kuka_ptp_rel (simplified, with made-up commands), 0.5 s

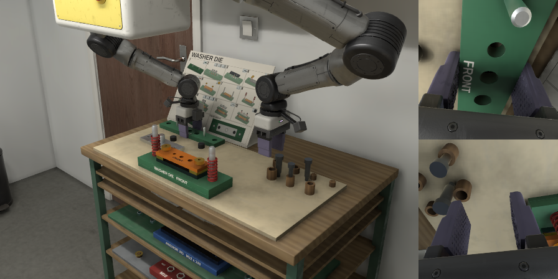R joints 49 54 -104 120 42 -66 -10, 292 -238 137, 0 0 -100, -100 1 0, 46. L joints 35 35 -80 81 47 -63 -37, 417 211 26, 0 0 -100, 100 -1 0, 56. Torso joints 591. Base. Camera -620 -875 635, 66 64 -39, 69 -73 -1

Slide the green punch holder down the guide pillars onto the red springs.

R: PTP_REL {A1 1.47, A2 1.18, A3 0.72, A4 -9.82, A5 6.21, A6 6.65, A7 -10.35}
L: PTP_REL {A1 -0.04, A2 0.04, A3 0.00, A4 0.05, A5 -0.20, A6 0.13, A7 0.10}
L: GRIP(46.1)
